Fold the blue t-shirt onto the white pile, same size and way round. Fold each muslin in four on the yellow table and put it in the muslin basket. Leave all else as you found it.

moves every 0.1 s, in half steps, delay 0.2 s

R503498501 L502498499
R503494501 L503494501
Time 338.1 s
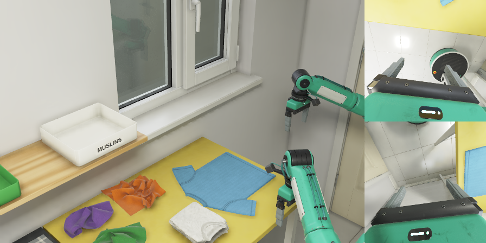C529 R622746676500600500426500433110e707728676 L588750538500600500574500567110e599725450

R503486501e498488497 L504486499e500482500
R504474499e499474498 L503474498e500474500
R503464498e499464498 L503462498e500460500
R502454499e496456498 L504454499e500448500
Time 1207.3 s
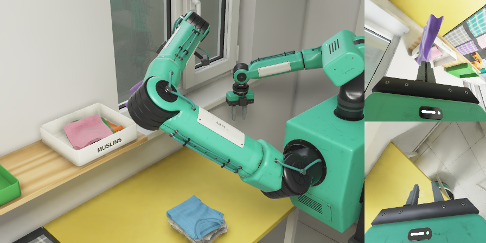C529 R561743687500600500598500522033e650663672 L476644575443581514476501403002e485617480

L435472469498504501500e496514476
L430476473500504500500e495514479
L427476475500502500500e494514487
L425480476500502500500e493514493
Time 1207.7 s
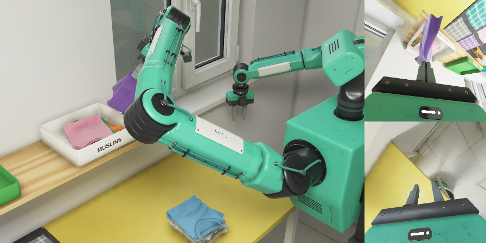C529 R561743687500600500598500522033e650663672 L462638568444581515474500404002e483621472

L425484476500502500500e493516493
L429488471500502500500e493516490
L435492469500504500500e493516490
L439496467e494516487
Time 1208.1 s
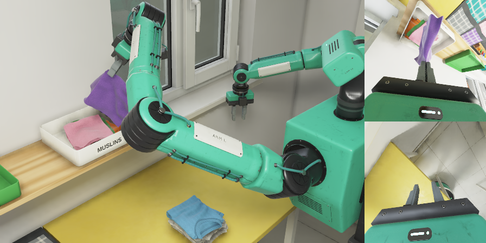C529 R561743687500600500598500522033e650663672 L445635563445582516472500404002e482625469

L443502466
L447504466
L450506466
L454508468498502501500
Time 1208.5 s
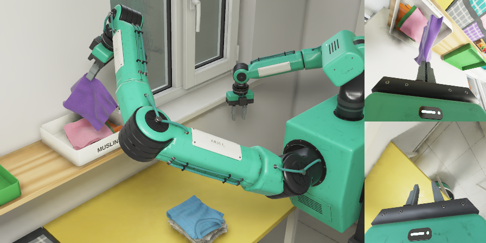C529 R561743687500600500598500522033e650663672 L431635556445582517471500404002e481628465

L456510467
L460510469
L464510472e499512488
L469512475501502502500e499508491
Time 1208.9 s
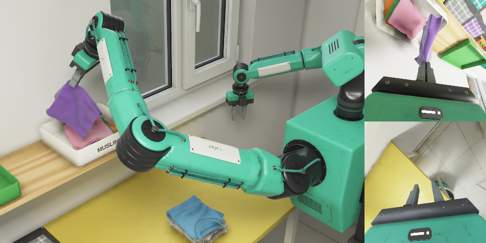C529 R561743687500600500598500522033e650663672 L420637550446582517470500405002e480633462

L475510478
L488504486
hold
L503496501
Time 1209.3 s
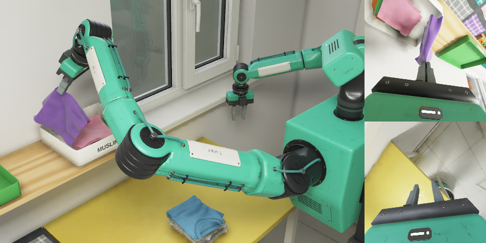C529 R561743687500600500598500522033e650663672 L413640545445582518469500405002e479636459

hold
L504498499
hold
hold
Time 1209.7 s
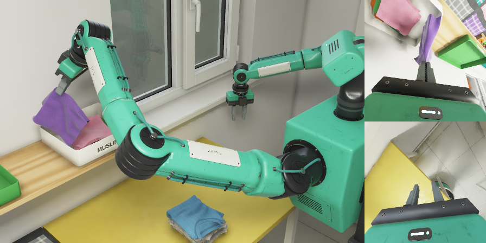C529 R561743687500600500598500522033e650663672 L412640545445582518469500405002e479636459

hold
hold
hold
hold
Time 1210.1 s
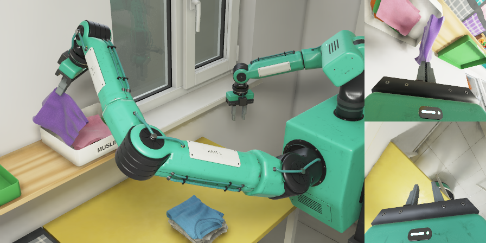C529 R561743687500600500598500522033e650663672 L412640544445582518469500405002e479636459

hold
hold
hold
hold
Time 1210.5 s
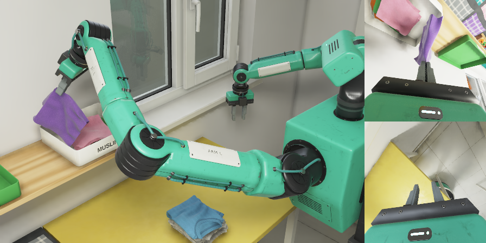C529 R561743687500600500598500522033e650663672 L412640544445582518469500405002e479636459

hold
hold
hold
hold
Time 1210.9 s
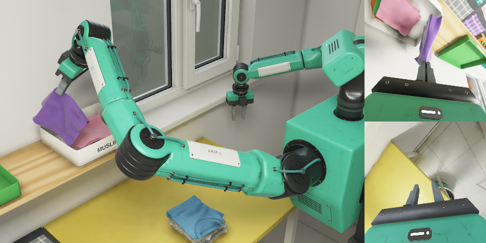C529 R561743687500600500598500522033e650663672 L412640544445582518469500405002e479636459

L503504501
L503510501
L504514499
L504516499
L503516501
L503516501
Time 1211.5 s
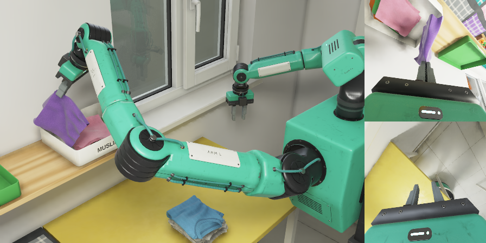C529 R561743687500600500598500522033e650663672 L412643545445582518469500405002e479637458

L503518501
L503520501
L503520501
L504518502
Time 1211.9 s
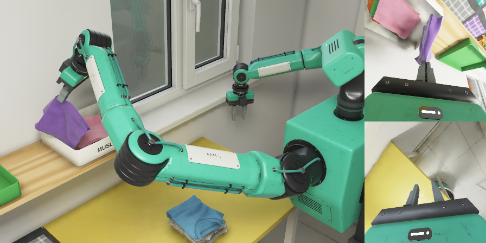C529 R561743687500600500598500522033e650663672 L412647545445582518469500405002e478639457

L506520508
L507520514497500499500
L507518517
L508516519498502501500e497492517
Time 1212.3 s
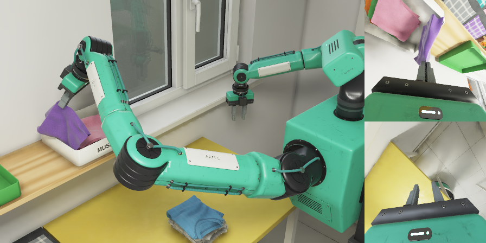C529 R561743687500600500598500522033e650663672 L412652546445582518469500405002e478641457

L509516520498502501500
L510512522497502499500
L511512524497502499500
L511512526497502499500
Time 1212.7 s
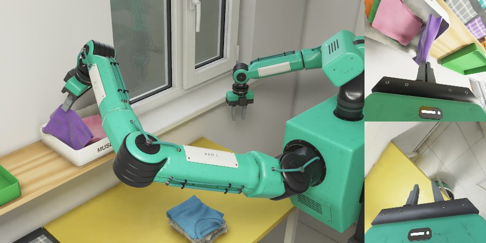C529 R561743687500600500598500522033e650663672 L413656550445582516469498405002e477640459

L512510528496502501500
L511508526
L511510526497500499500
L511510526497502499500
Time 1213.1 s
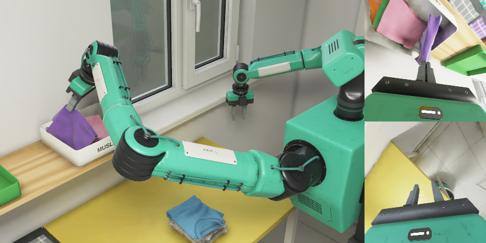C529 R561743687500600500598500522033e650663672 L415659556446583515468496405002e476639464

L511510526497502499500
L512510528497502499500
L512510528496500498500
L511508526494500499500e499486534
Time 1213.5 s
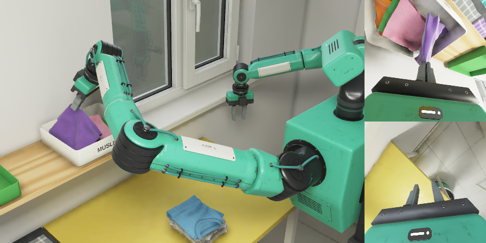C529 R561743687500600500598500522033e650663672 L417662562446583513467494406002e475638469

L511508526e500486532
L513510525497502499500
L513512525497502499500
L510512525497502499500
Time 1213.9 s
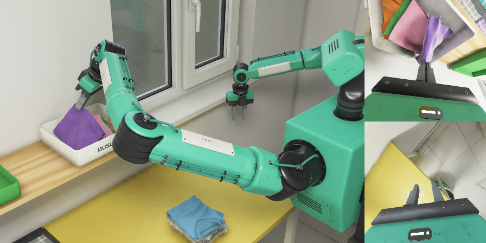C529 R561743687500600500598500522033e650663672 L419665568447584511467491406002e475636475

L510514525497502499500
L510514522497500499500
L509514520496500501500
L509514520
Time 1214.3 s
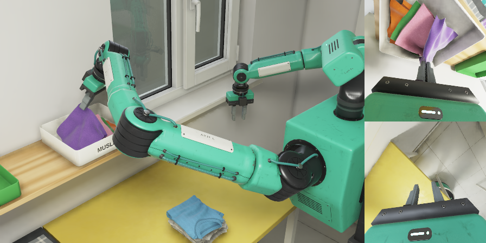C529 R561743687500600500598500522033e650663672 L421668574448585509466489407002e475635480

L509516520497502499500
L509516520497502499500
L508516519497502499500
L510514518497500499500
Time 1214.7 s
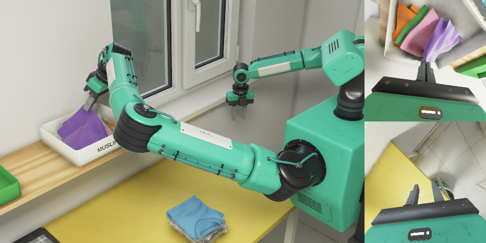C529 R561743687500600500598500522033e650663672 L422672579448585507465487407002e474635485

L510512518497500499500
L507512517497502499500
L507512517497502499500
L509512516e502496528
